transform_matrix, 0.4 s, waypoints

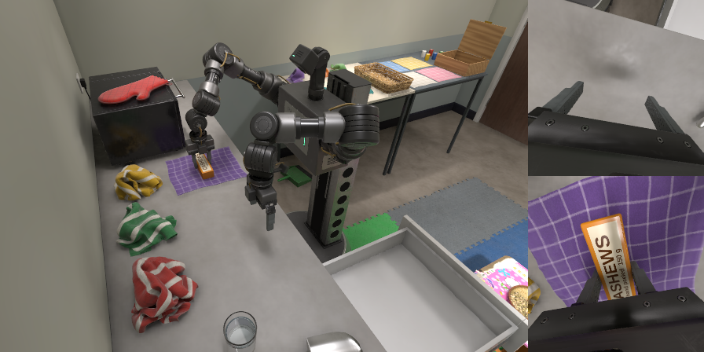R 545 -69 943, 0 0 -100, -100 0 0, 49. L 487 405 1055, 0 0 -100, 0 100 0, 110. Camera 766 1016 1739, -33 -70 -63, -90 43 0
right matrix: 0.001 -1.000 -0.001 0.545 -1.000 -0.001 -0.003 -0.069 0.003 0.001 -1.000 0.943; gripper: 0.049
left matrix: -1.000 0.000 0.000 0.487 0.000 1.000 0.000 0.405 0.000 0.000 -1.000 1.055; gripper: 0.110

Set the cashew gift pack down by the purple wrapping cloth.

right matrix: 0.000 -1.000 -0.001 0.545 -1.000 0.000 -0.003 -0.069 0.003 0.001 -1.000 0.938; gripper: 0.047
left matrix: -1.000 0.000 0.000 0.486 0.000 1.000 0.000 0.405 0.000 0.000 -1.000 1.055
